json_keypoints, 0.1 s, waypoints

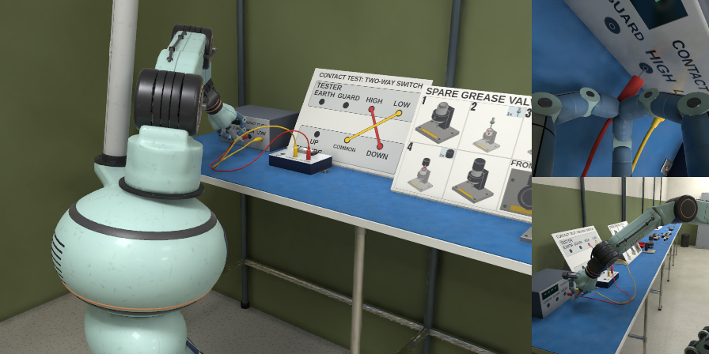R 392 675 42, 62 17 -77, 58 -76 30, 1, tips 0 -9 133, 7 3 130, -7 6 133. Base. Camera -330 -1081 513, 40 86 -30, 91 -42 0
{"arm": {"points": [317.9, 654.3, 134.0, 385.6, 683.1, 38.6, 397.9, 667.3, 44.8], "thumb": [0.0, -9.2, 132.6], "index": [6.6, 3.1, 130.0], "middle": [-6.6, 6.2, 133.2]}, "base": [0.0, 0.0, 0.000]}

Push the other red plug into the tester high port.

{"arm": {"points": [325.8, 655.2, 130.5, 393.7, 683.9, 35.3, 405.5, 669.0, 41.3], "thumb": [0.0, -4.3, 129.3], "index": [3.9, 2.0, 128.2], "middle": [-0.1, -0.3, 127.6]}, "base": [0.2, 0.2, -0.001]}
